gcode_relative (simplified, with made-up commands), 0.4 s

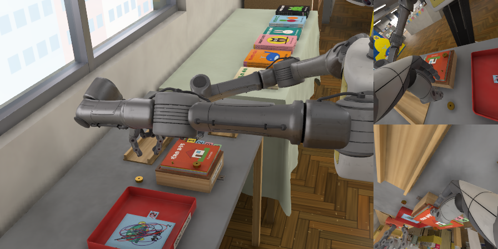R 624 -137 68, -1 100 2, -14 2 -99, 0, tips 18 44 132, 18 57 133, 7 48 68, -11 46 60. L 674 41 119, -1 1 -100, 79 61 0, 33, tips 15 -26 134, 26 -75 136, 7 -75 135, -11 -43 71. Base. Camera 139 1069 816, 32 -82 -47, -94 -34 -5

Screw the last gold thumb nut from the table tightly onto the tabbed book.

T1 M100 (thumb) 2.0 0.0 0.0
T1 M100 (index) 0.1 1.2 0.2
T2 G91 G1 X28.5 Y6.2 Z-27.2 A-0.1 B-0.1 C39.1 S33.3
